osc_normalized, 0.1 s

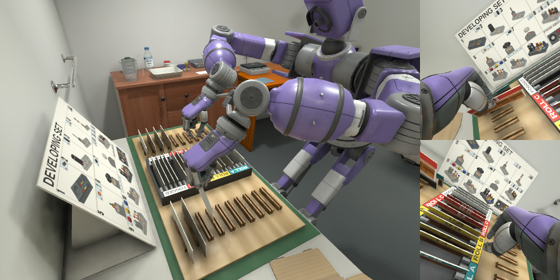R 573 -89 956, 1 0 -100, 100 -9 1, 3, tips 15 34 124, 16 60 125, 7 43 74, -10 40 66. L 673 185 994, 1 -1 -100, -100 -1 -1, 0, tips 15 -41 124, 17 -53 125, 6 -44 67, -10 -40 59. Base. Camera 824 536 1348, -38 -76 -52, -90 44 0

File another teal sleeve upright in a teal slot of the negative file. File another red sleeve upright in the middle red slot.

[0.075, -0.118, -0.007, 0.000, 0.000, 0.023, 0.94, 0.000, 0.000, 0.000, 0.000, 0.000, 0.000, 0.000, 0.000, 0.000, 0.000, 0.000, 0.000, -0.026, -0.132, 0.002, -0.015, -0.010, 0.024, 1.00, 0.000, 0.000, 0.000, 0.000, 0.000, 0.000, 0.000, 0.000, 0.000, 0.000, -0.004, -0.007, 0.000, 0.000, 0.000]
